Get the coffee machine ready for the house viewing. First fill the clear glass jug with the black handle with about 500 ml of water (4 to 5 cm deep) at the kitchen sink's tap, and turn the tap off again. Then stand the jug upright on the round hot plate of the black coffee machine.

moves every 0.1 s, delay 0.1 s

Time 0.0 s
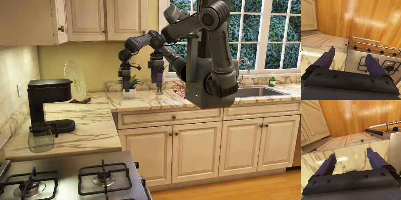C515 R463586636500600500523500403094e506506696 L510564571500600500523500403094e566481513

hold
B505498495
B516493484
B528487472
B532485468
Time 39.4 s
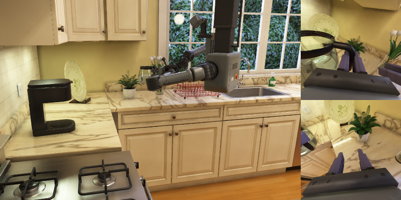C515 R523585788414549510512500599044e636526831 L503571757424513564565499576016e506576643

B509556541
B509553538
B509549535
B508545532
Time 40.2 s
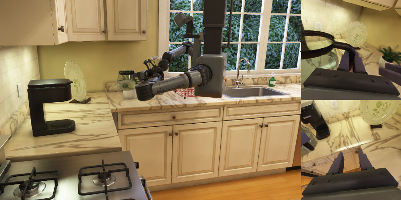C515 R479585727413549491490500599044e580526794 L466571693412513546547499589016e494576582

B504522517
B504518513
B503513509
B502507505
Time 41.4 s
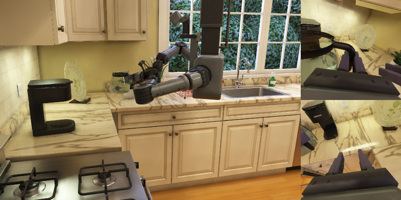C515 R469585709414549486484500599044e565526781 L458571674410513541541499591016e493575565

L491505498
L484512496
L479518495498499501500
L473522493e505508494
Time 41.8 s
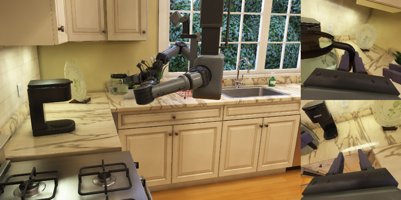C515 R469585709414549486484500599044e565526781 L454575673410513541541499591016e494576563

L468524492e506512493
L467528491497498501500e506508494
L467526490e504506496
L467526490e503506497
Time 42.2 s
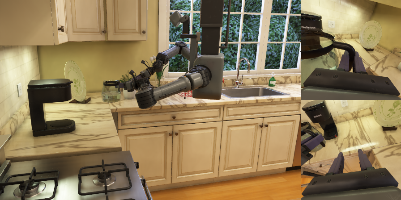C515 R469585709414549486484500599044e565526781 L442587670409513540540498592017e496580560

L466526490498499501500e502505499
L466526490498498501500e501506502
L466525490e500505503
L467525490e499505505
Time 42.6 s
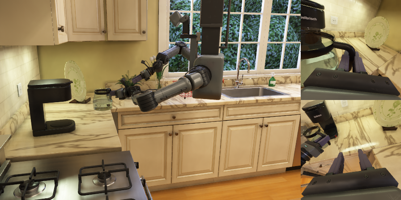C515 R469585709414549486484500599044e565526781 L427600667409513538538497592017e498584559

L467525490e499505506
L470522491497498501500e498505508
L475517493e498505508
L482512495e499504506
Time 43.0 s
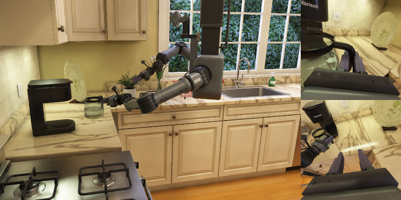C515 R469585709414549486484500599044e565526781 L413612663408513537537497593017e498587562

L488506496e498501505
L494501498e498499503
Le499498501
hold
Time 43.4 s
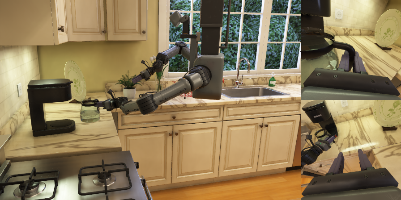C515 R469585709414549486484500599044e565526781 L408616661408514537537498593016e497588563

hold
hold
hold
L498497500
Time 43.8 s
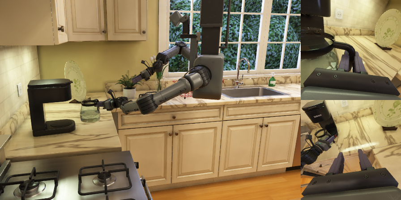C515 R469585709414549486484500599044e565526781 L408616661408514537537498593016e497588563

L497496500
hold
hold
hold
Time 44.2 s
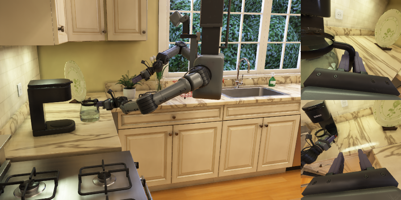C515 R469585709414549486484500599044e565526781 L407616661408514537537498593016e497588564

L497498499
L493498498
L488497496
L483497495498501502500
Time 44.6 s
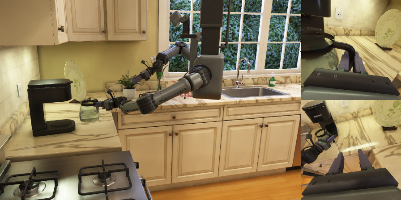C515 R469585709414549486484500599044e565526781 L406616661408514537537498593016e497588564

L479497494
L477498494497501501500
L476497493
L476498492
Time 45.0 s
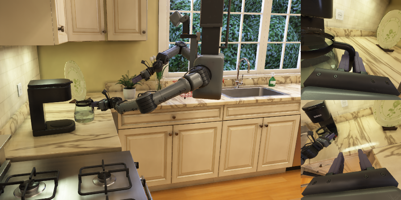C515 R469585709414549486484500599044e565526781 L398616659409513538538497592016e496588565

L476498493498501502500
L476498493
L476497493
L476497493497501501500
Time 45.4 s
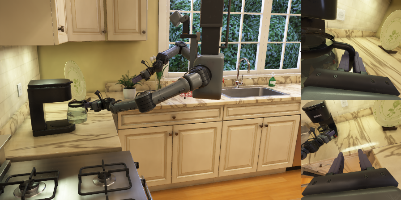C515 R469585709414549486484500599044e565526781 L387616656409513540540497592016e495587569

L476497492
L476497492
L476497493497500502500
L477497494497501502500
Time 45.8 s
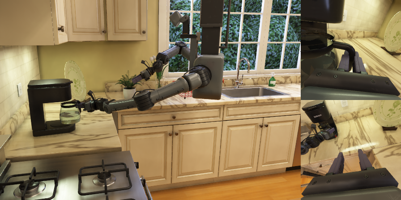C515 R469585709414549486484500599044e565526781 L377616653410513541541497591016e493586574

L479498493
L482499494
L487501496498500501500
L492502498
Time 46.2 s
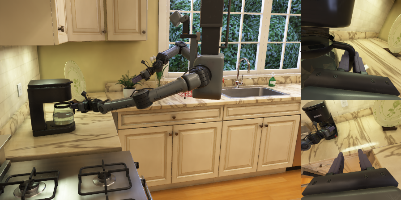C515 R469585709414549486484500599044e565526781 L368617650410513542543497590016e491586581

L496503499497500502500
L498504499
L499503500
L500504499
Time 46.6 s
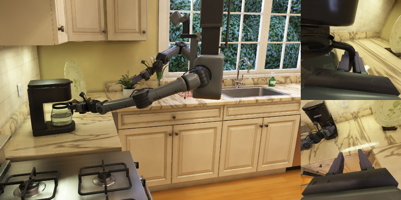C515 R469585709414549486484500599044e565526781 L366618650410513543543498590016e491587584

L500504499
hold
hold
L500505499501500499515
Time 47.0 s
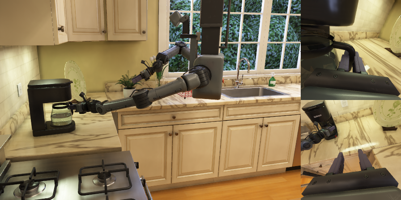C515 R469585709414549486484500599044e565526781 L366618650410513543543498590016e491587584

hold
L501506499
hold
hold
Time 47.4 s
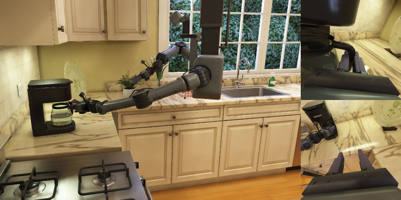C515 R469585709414549486484500599044e565526781 L366618650410512543543497590016e491587584

L502502500
L504499499
L508498496
L515497493500500499500
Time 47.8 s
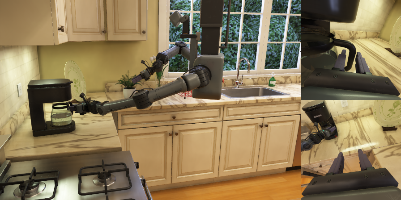C515 R469585709414549486484500599044e565526781 L367619650410513543543497590031e491587583

L521497490501501499500
L529497491e509494464
L536498494500500499500
L541499501
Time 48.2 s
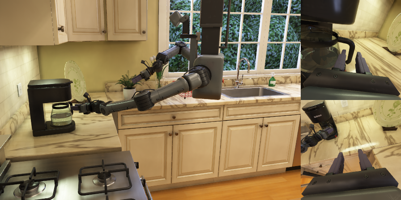C515 R469585709414549486484500599044e565526781 L376617646411513543543496590031e494586569

L543501508500500500540
L542502513500501500540
L537501514500500500540
L527501511500500500540
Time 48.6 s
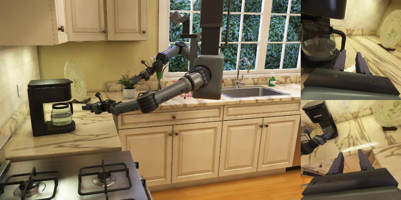C515 R469585709414549486484500599044e565526781 L394617648411514543543496590031e499585558

L518501508500500500540
L508500504500500501538
L502501501
hold
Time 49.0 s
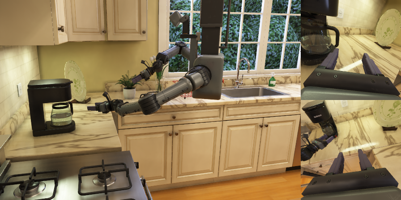C515 R469585709414549486484500599044e565526781 L403618652411514543543496590080e500587556

hold
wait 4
L501500500
hold
hold
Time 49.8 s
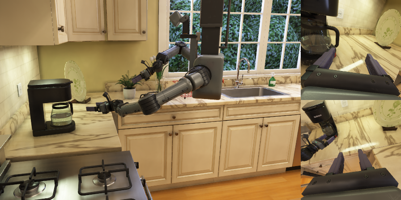C515 R469585709414549486484500599044e565526781 L403618651411514543543496590094e500587556

L500501500
hold
hold
hold
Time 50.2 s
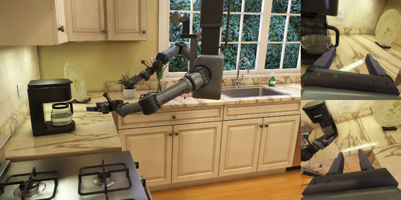C515 R469585709414549486484500599044e565526781 L403618651411514543543497590094e500587556

hold
hold
hold
hold
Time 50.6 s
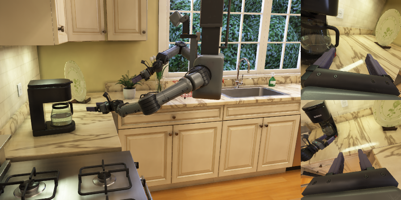C515 R469585709414549486484500599044e565526781 L403618651411514543543497590094e500587556

hold
hold
hold
hold
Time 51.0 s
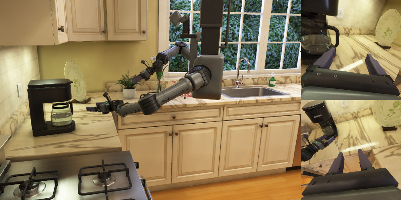C515 R469585709414549486484500599044e565526781 L403618651411514543543496590094e500587556

done
